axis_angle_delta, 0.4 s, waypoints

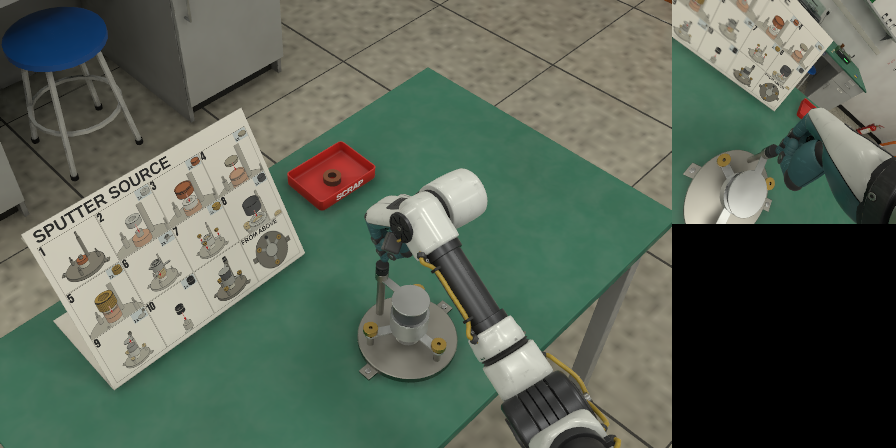R 598 -446 169, 0 0 -100, 100 1 0, 0, tips 22 44 81, 17 48 125, 6 43 75, -10 40 66, -22 39 60. Base. Camera 35 178 1166, 50 -45 -74, -68 -73 -1

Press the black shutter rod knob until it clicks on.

position: 0.0 0.0 -0.9; thumb: 0.0 0.0 0.0; index: 0.0 0.0 0.0; middle: 0.0 0.0 0.0; ring: 0.0 0.0 0.0; little: 0.0 0.0 0.0
base: 0.0 0.0 0.0
